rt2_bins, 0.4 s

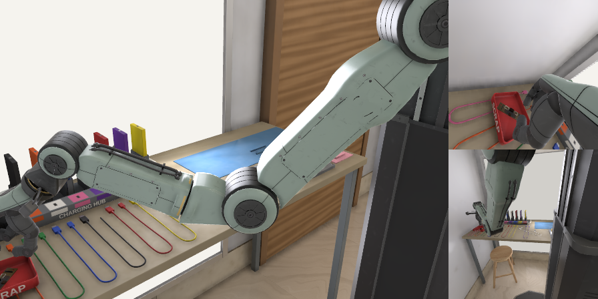R 635 -472 877, 6 -6 -100, 67 -74 8, 13, tips 22 33 129, 23 79 131, 8 52 89, -13 49 80. Base. Camera 714 300 1388, -58 -71 -39, -78 63 1

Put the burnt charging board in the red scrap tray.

0 118 136 137 128 128 128 226 128 128 128 128 128 128 128 128 128 128 128 128 128 128 128
